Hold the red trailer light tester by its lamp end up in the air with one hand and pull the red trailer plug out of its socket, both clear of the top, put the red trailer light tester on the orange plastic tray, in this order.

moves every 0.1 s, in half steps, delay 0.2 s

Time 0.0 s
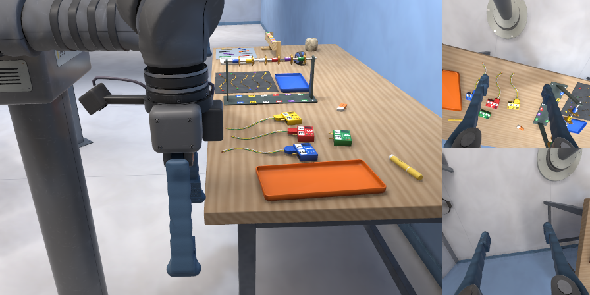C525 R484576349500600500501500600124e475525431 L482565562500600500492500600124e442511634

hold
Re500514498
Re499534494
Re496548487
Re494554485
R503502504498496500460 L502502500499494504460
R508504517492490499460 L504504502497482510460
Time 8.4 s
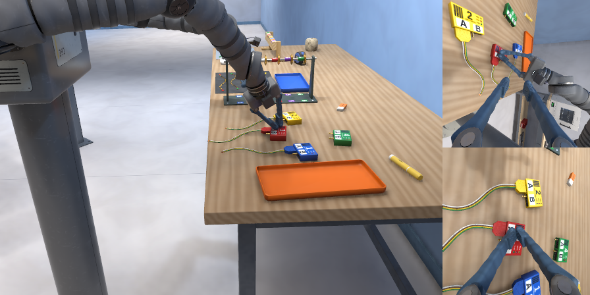C525 R538621547537585538588455516000e472516470 L515589566525553419493417444034e420544646

R494484453499522536540e511524457
R492492453501522536540e508530465
R491498457499522536540e505534478
R492500465500522534529
R493502473500518528500
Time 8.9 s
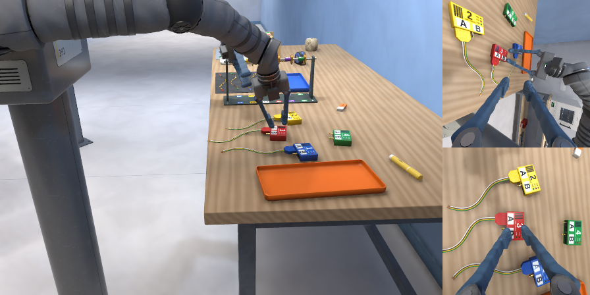C525 R537617540521592533598478501023e474522460 L515589565525553419493417444034e420544646

R496502483500512518500
hold
hold
hold
hold
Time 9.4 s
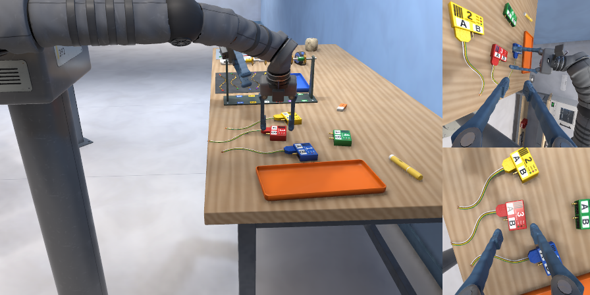C525 R536617533504595531599500487066e475528460 L515589565525553419493417444034e420544646

R503514504
R507526511498502500500e493538523
R506540515498504502500e490554533
R504542515496504501500
R503536510
R503526508
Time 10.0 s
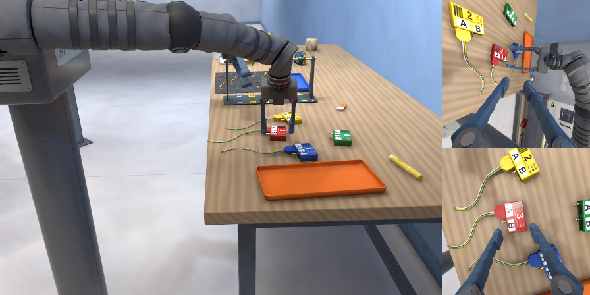C525 R537621535504595530599500486066e474533463 L515589565525553419493417444034e420544646

R501514504
R502508502
hold
hold
hold
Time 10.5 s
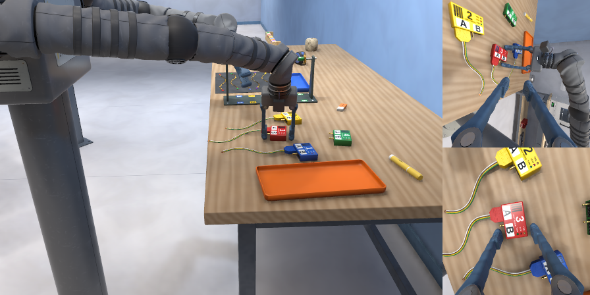C525 R537626536504596529599500485066e471539468 L515589565525553419493417444034e420544646

R500500500500500500460
R500500500500500500460
R500500500500500500460
R500500502500500500460
R500500502500500500490
R500500500500500500490
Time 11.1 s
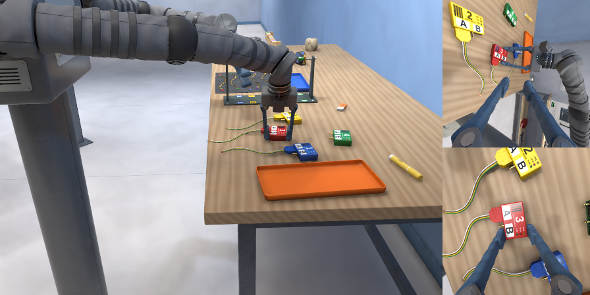C525 R537627536504596529599500485049e471539469 L515589565525553419493417444034e420544646

R500494500500500500490 L500502498
R500486500 L501504496
R500476500506500499500 L503506492
R500468502514500498500 L503506490
R498460502527498497500 L503508488
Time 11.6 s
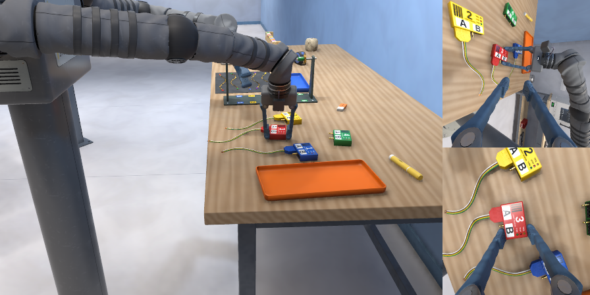C525 R537625536504596529599500485049e471538468 L515590565525553419493417444034e420545646

R493454505537498497500 L503508488
R489450505543498495500 L504508486
R485448506545496496500 L504508486
R481452508545496494500 L504508486
R477456507545496494500 L504508486
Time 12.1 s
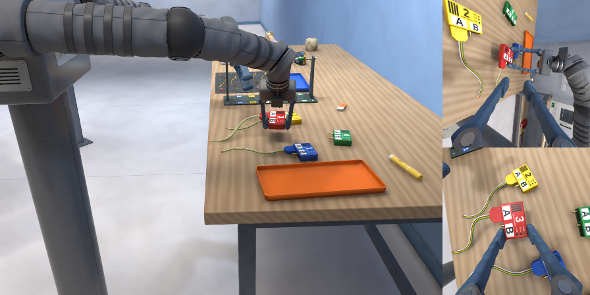C525 R536617537507588547599500486049e475533451 L516591563525553419493417444034e422546645

R477462505543496495500 L503508488
R479470503537496497500 L503506490
R485480504527498497500 L503504494
hold
R496496499506500499500
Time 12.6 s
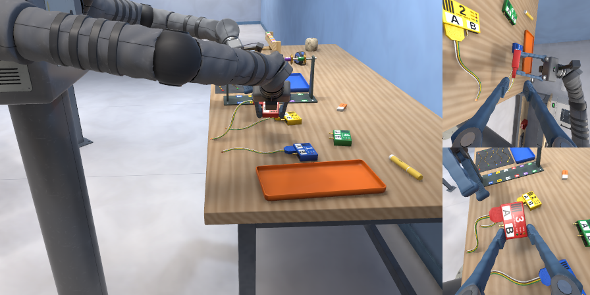C525 R531607539508566574599500489049e474540430 L517593560525553419493417444034e423547644

R498500500
hold
hold
L503506490
L507512479500500502500
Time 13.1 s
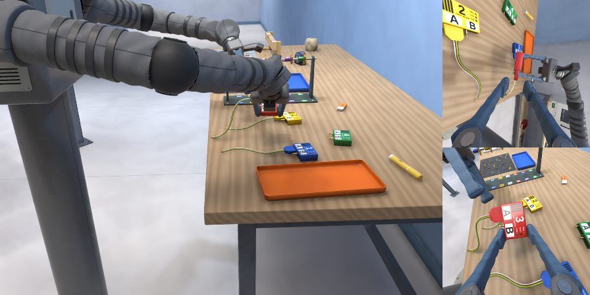C525 R530606539509563577599500489049e473543426 L517593559525553419493417444034e424547644

L508518469
L510520467500498502500
L508522467
L508520469
L507518473
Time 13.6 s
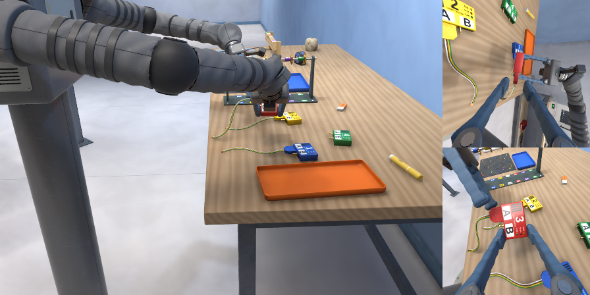C525 R530606539509563577599500489049e473543427 L518596554525553419495417444034e426549642

L506514481
L504508486
L503504492
hold
hold
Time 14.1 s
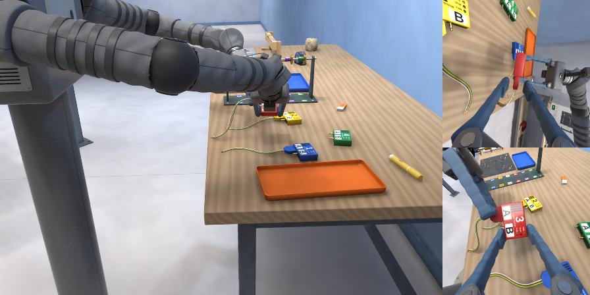C525 R530606539509563577599500489049e473543427 L520600549525553419495417444034e429552639

hold
L500500500500500500466
hold
hold
hold
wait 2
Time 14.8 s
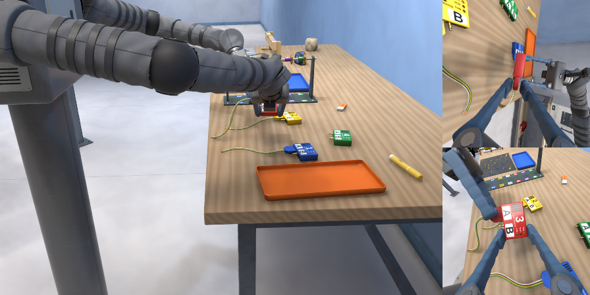C525 R530606539509563577599500489049e473543427 L520600549525553419495417444009e430552639

L494498501
L486498502
L475498503
L465500504
L457500503
L451500504
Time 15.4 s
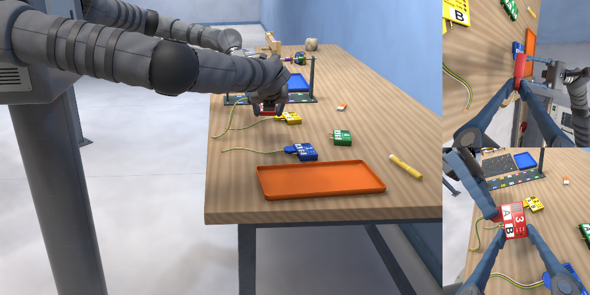C525 R529606539507563578600500491049e473544427 L519600549526553419495417444009e428552640

L451498504
L455498504
L473498507
hold
hold
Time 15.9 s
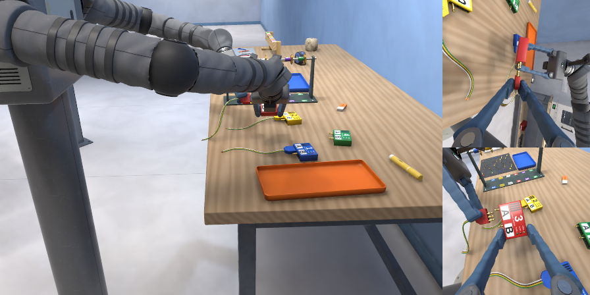C525 R530607538508563577599500489050e473544427 L510600550526553419495417444009e422550644

hold
hold
R502500484494500501500 L506514499505498505500
R504502466488500500500e503466490 L514530500509496507500
R510502439482500502500 L528542500513494512500
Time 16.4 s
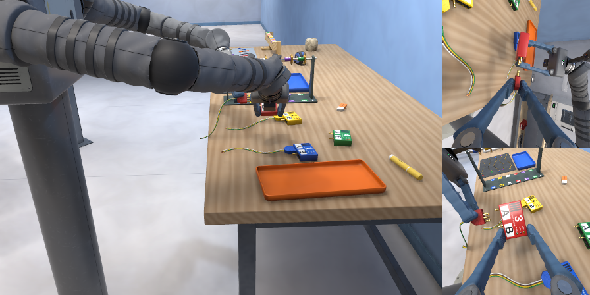C525 R530606539509563577599500489050e473543427 L508600550525553419495417444009e421549644

R516502419480500501500 L544544502516492514500
R523502400477500503500 L561546500516490514500
R526504390477498503500 L571546499518490514500
R531504383477498503500 L577546500518490514500
R533506381477500503500 L575546497518492514500
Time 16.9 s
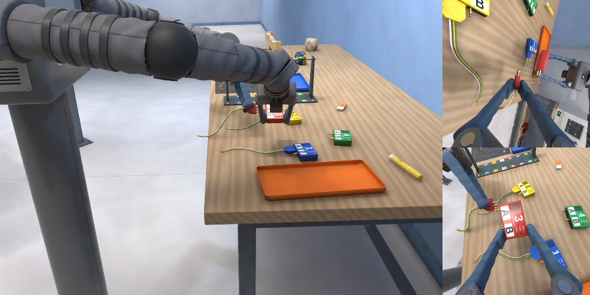C525 R534607522508574567599499489050e473536422 L517609550524563426506423436009e429551639

R535506381478500501500 L565548496519492512500
R535508381476500501500e496476481 L551546494517490512500
R535512383476500501500e498480488 L533540494517490512500
R535512383476500501500e499486494 L519530496515492510500
R535516383477500503500e500494498 L508520497509496507500
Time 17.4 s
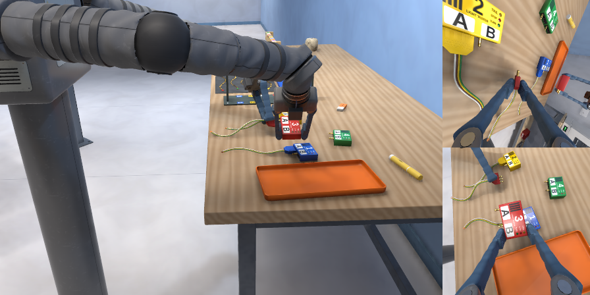C525 R541609498507584555599499489050e472531415 L531619549520574435518432428009e445553627

R535520385477500503500 L502512498504498502517
R533524395478500501500
R530528407476500501500
R523530426478500501500 L500500500
R517530448480500501500 L500498502
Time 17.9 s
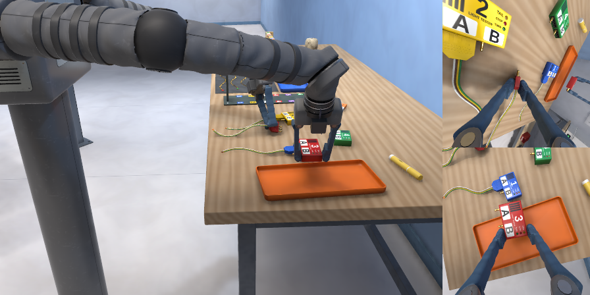C525 R549612472505592539599499490050e472530414 L534624549519579441523438425009e449553623

R510528469 L497488508
R506524483 L496474518
L493462527
R500506498 L490454533
L487446537
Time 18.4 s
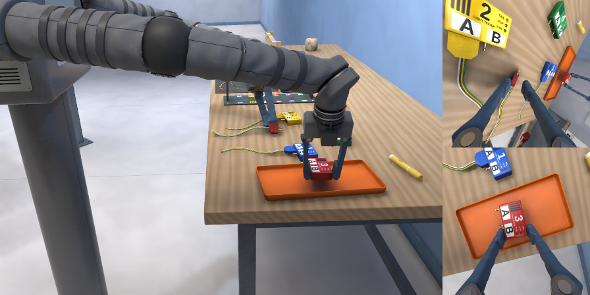C525 R553619460504596527599498490050e473533419 L533621551519579441523438425026e448552625

L487440539
L487442539
L490446535
L493456527
L495464520
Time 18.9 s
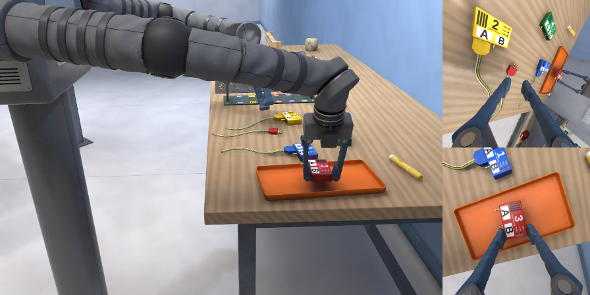C525 R553620460505596527599498490050e473534419 L531609559519578441523438425026e443546632

L497478512
hold
hold
hold
R500512500500500502500
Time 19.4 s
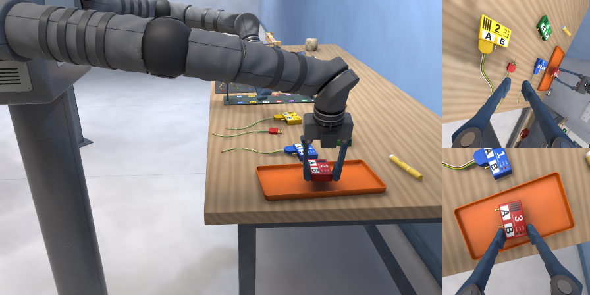C525 R553620460505596527599498490050e473534419 L529602563519578441524438425026e441542634

R500524500498498504500
R500530500
R500524502
R500514500
R500508500500500500516
hold
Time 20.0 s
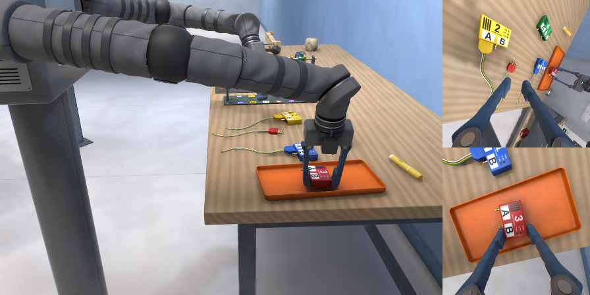C525 R552624460503596526600500491050e473537423 L529602563519578441523438425026e441542634

hold
hold
R500498500
R501488496
R499474492
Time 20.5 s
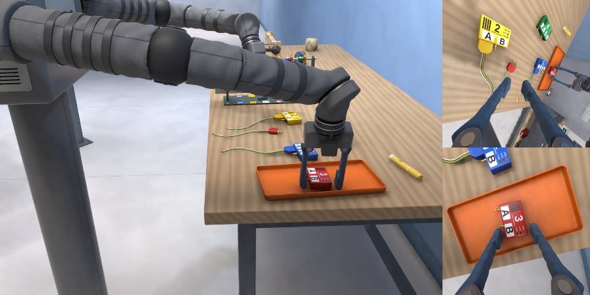C525 R553625460503596526600500491066e473538424 L529602563519578441523438425026e441542634

R496458487
R492446485
R486436482
R478432481
R470438482
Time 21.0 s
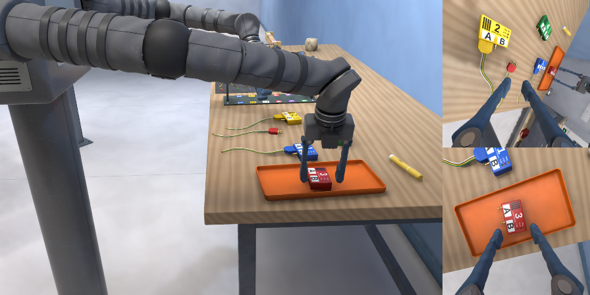C525 R552619458503596526600500491066e473534419 L529602563519578441523438425026e441542634

R466446484
R465460488
R471472490
R481486494
hold
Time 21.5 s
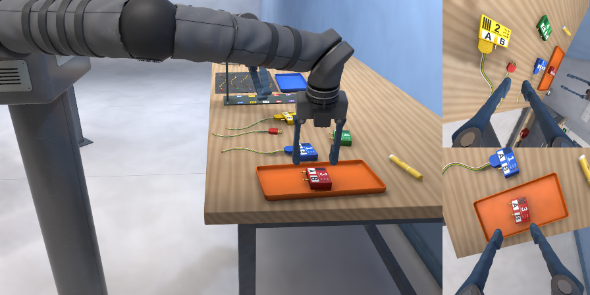C525 R546605454503596526600499491066e469523406 L529602563519578441523438425026e441542634

hold
hold
hold
hold
hold
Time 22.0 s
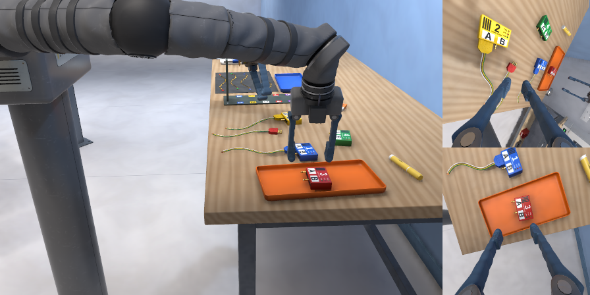C525 R543603453503596526600500491066e467522403 L529602563519578441523438425026e441542634

hold
hold
hold
hold
hold
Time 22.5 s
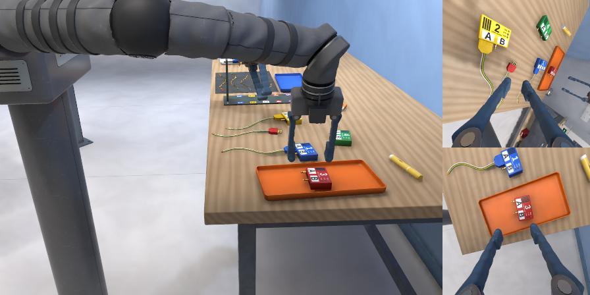C525 R543604454503596526600500491066e467522403 L529602563519578441523438425026e441542634

done
